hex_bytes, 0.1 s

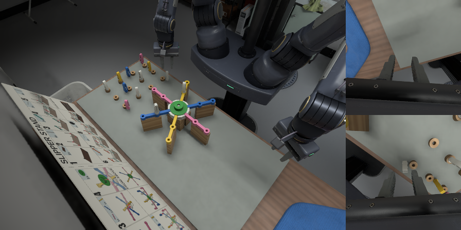R -40 691 761, 1 100 0, -100 1 1, 32. L 327 607 266, 0 100 0, -37 0 93, 32. Base. Camera 817, -2 83 56, 100 2 0

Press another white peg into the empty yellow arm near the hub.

7F180C869800800800B5C800800800800800800B49800800800
